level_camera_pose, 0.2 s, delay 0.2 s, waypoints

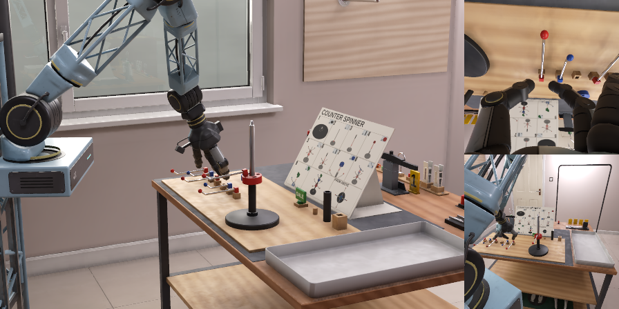R -41 595 2230, 39 91 16, -39 0 92, 26, tips 0 -26 176, 30 122 159, 0 24 178, -30 125 157. Base. Camera 702, 0 24 97, 100 1 0
R490649808539591516461500592026t500500500i500500500m500500500r500500500 B500500500

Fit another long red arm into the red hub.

R490650809539591517461500592026i500503497m500501500
